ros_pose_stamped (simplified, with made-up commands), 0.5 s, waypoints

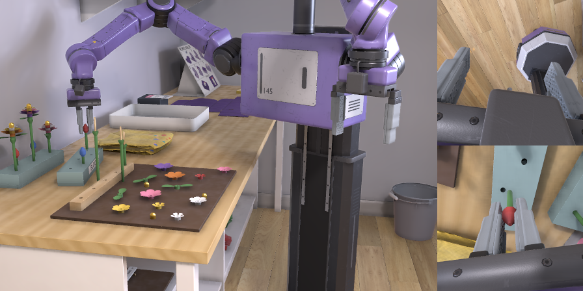R 458 -495 122, 0 0 -100, 87 -50 0, 17. L 455 401 254, 0 0 -100, 0 -100 0, 94. Base. Camera 1353 844 484, -72 -64 -26, -67 75 0
right_pose: {position: {x: 0.4581, y: -0.4947, z: 0.1221}, orientation: {x: 0.866, y: 0.500, z: 0.000, w: 0.001}}
right_gripper: {position: 0.0165}
left_pose: {position: {x: 0.4553, y: 0.4015, z: 0.2541}, orientation: {x: -1.000, y: 0.000, z: 0.000, w: 0.000}}
left_gripper: {position: 0.0940}
base: {forward: 0.0000, left: 0.0000, turn_left: 0.000}

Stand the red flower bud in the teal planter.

right_pose: {position: {x: 0.4483, y: -0.4891, z: 0.1072}, orientation: {x: 0.866, y: 0.500, z: -0.009, w: 0.007}}
right_gripper: {position: 0.0137}
left_pose: {position: {x: 0.4553, y: 0.4018, z: 0.2540}, orientation: {x: -1.000, y: 0.000, z: 0.000, w: 0.000}}
